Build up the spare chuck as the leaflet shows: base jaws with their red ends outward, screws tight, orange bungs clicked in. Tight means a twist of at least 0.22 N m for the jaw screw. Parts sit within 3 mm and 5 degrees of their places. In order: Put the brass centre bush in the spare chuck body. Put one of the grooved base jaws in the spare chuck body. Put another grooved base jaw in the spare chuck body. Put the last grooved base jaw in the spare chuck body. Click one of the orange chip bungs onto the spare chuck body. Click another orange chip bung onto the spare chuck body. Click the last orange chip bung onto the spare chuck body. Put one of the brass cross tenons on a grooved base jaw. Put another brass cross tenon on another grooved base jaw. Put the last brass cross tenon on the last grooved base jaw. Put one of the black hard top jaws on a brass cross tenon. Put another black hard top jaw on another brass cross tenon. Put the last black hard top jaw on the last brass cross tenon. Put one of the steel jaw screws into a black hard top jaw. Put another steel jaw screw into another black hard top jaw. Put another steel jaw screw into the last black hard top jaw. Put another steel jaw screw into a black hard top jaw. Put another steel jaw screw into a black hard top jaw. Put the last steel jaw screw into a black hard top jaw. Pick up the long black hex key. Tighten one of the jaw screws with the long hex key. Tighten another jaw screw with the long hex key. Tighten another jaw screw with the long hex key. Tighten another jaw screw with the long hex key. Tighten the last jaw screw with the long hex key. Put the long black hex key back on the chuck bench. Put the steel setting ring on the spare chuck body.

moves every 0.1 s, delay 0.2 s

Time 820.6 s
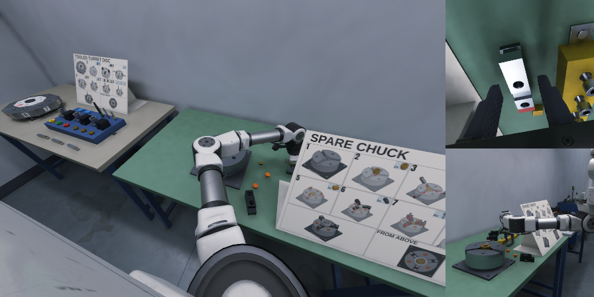C545 R592650357533594491526500596042e488589328

R500499500500501500460
R500500500500501500460
R500500500500500500460
hold
R500500500500500500471
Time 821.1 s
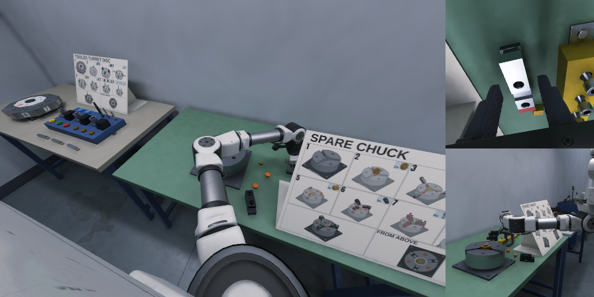C545 R592650357533594491527500596036e488589328

hold
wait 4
R500496500
R500490500
R500476500
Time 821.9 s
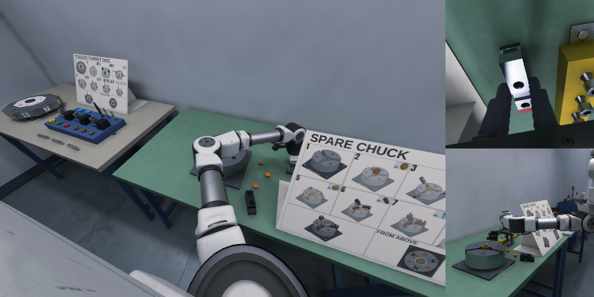C545 R592650357533594491527500596022e488589328

R498464500
R490457502500503500500
R480458505500506500500
R461466509500512499500
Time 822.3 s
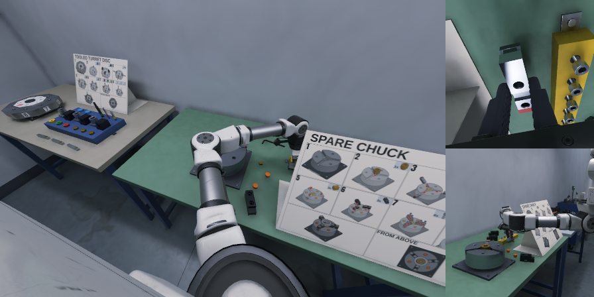C545 R591640357533594491527500596022e488585328

R444474511500518499500
R433478512500524500500
R431478510500528500500
R431477506500533500500
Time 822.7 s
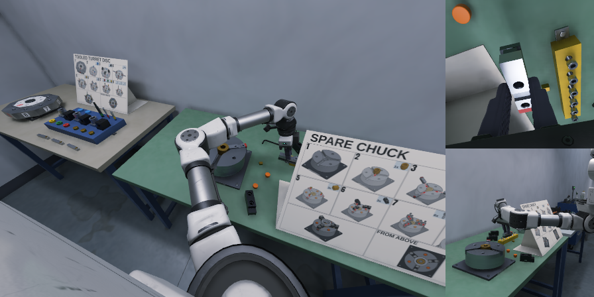C545 R574627361531594485546500589022e479580325

R430477502500538501500
R429477496500543501500e479482488
R428480491499546501500e477464483
R427485488499546500500e473454476
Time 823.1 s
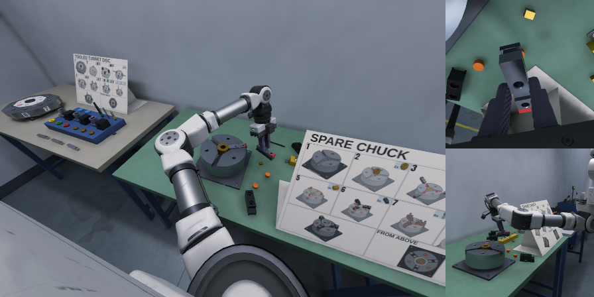C545 R545618362520594472582500557022e467577320

R425490487500543500500e472457473
R426498487500538500500e470472471
R430503489500533501500e472480471
R444505492499525501500e478488476
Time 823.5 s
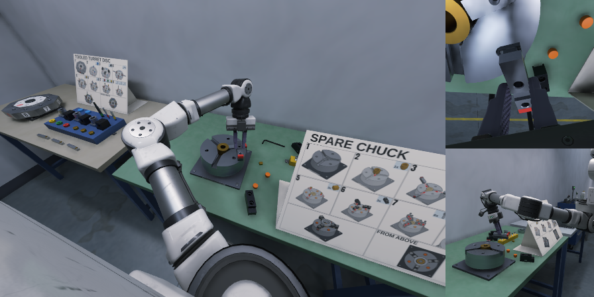C545 R515613358500594466600499498022e456562311

R460504495499516501500e485495484
R480502498499508500500e492499492
R493501500500503500500
hold
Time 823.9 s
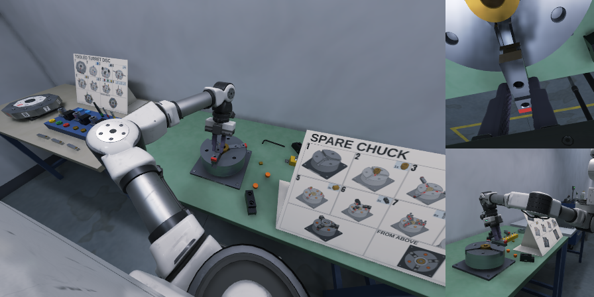C545 R495614354489594468595500467022e447556301

hold
R497500492
R493501483
R488502471
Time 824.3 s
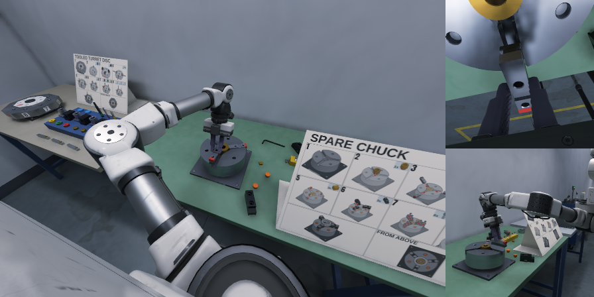C545 R494615354489594468594500466022e446557300

R486504463
R487511465
R490519475
R495525487
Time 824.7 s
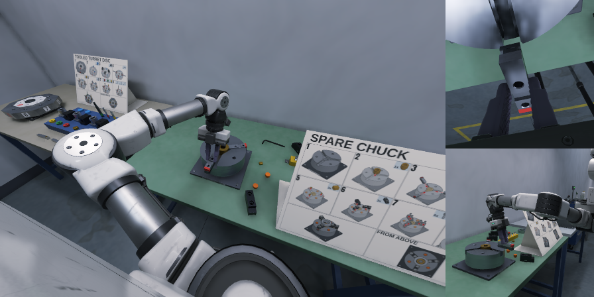C545 R489617342489594469594500466022e439556292

R499525496
R501518500
R500510500
R500503500
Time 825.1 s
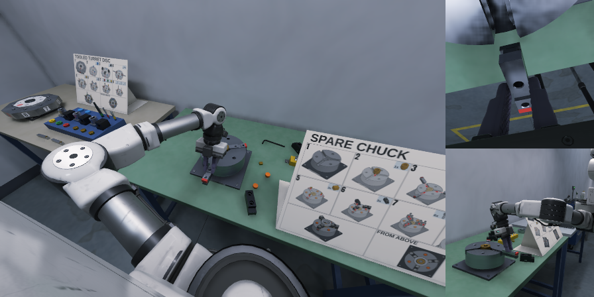C545 R488627337489594468594500466022e434561287

hold
hold
R500499502
R501499503
R502499505
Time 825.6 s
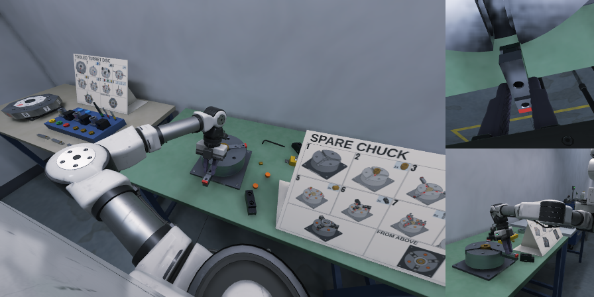C545 R488629337489594468594500466022e434562288

R502499506
R502499506
R502499505
R502499503
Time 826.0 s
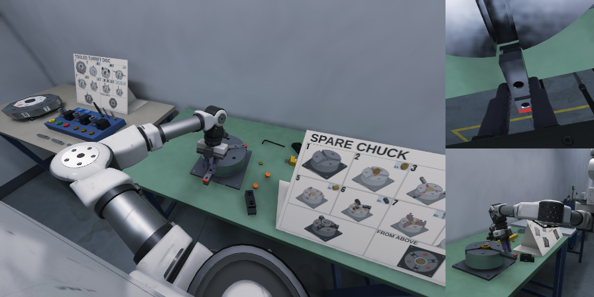C545 R488629339489594468594500466022e435562289

hold
R500499500
hold
R500499501499500501500
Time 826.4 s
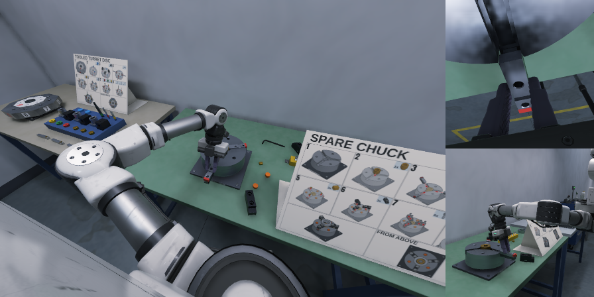C545 R489629340489594468594500466022e436563291

R501499503
R502499506
R504499511e507498508
R506499515e509499511
R507499519e511499513
